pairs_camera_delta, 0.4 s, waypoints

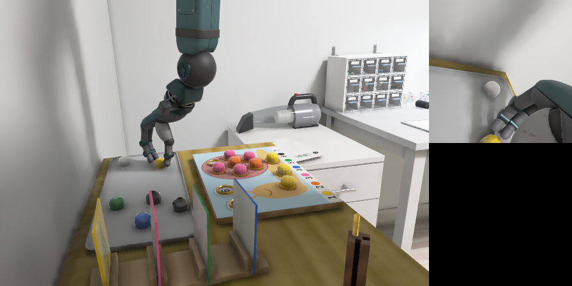R -128 35 761, 2 95 32, -78 -18 60, 33, tips 15 22 124, 21 70 125, 4 71 125. Camera 1085, -4 -95 -30

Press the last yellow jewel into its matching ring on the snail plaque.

position x=+0 y=+4 z=+1 rotation rx=-0.1 ry=+0.8 rz=+0.2 grip=-13 thumb thumb_x=+0 thumb_y=+6 thumb_z=+0 index index_x=+0 index_y=-8 index_z=+0 middle middle_x=+0 middle_y=-8 middle_z=+0
